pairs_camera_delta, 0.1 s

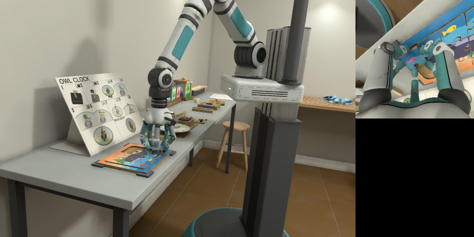R -76 103 1080, -6 97 23, -95 -12 28, 50, tips 0 -32 147, 31 -10 147, 20 28 147, -19 27 146, -31 -10 146. Base. Camera 388, 6 -97 -23

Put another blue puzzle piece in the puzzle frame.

position x=-1 y=+2 z=+0 grip=-15 thumb thumb_x=+0 thumb_y=+3 thumb_z=-1 index index_x=-1 index_y=+2 index_z=+0 middle middle_x=-1 middle_y=-5 middle_z=-1 ring ring_x=+2 ring_y=-3 ring_z=-1 little little_x=+3 little_y=+1 little_z=-1 | base forward=+0 left=+0 turn_left=+0.0
